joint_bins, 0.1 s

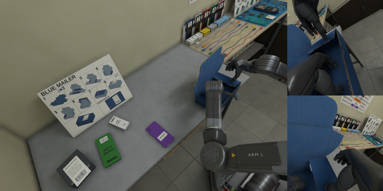R joints 19 13 -38 119 -20 -103 78, 445 -121 902, 27 13 -95, 74 -67 12, 70, tips 16 4 124, 21 89 126, 4 89 125, -12 90 122, -28 91 109. L joints 38 25 -55 96 57 -63 -21, 423 13 817, 0 0 -100, -33 94 0, 54, tips 15 -13 124, 21 -80 125, 4 -82 125, -12 -84 122, -27 -87 109. Torso joints 338. Base. Camera 177 598 1575, 57 -31 -76, -62 -78 -14

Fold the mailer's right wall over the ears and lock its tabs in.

128 125 131 124 130 127 131 192 128 128 128 128 128 128 128 128 128 128 128 128 128 128 128 128 128 128 129 127 128 129 146 128 129 128 128 127 128 128 128 128 128 128 128 128 128 128 127 128 128 128
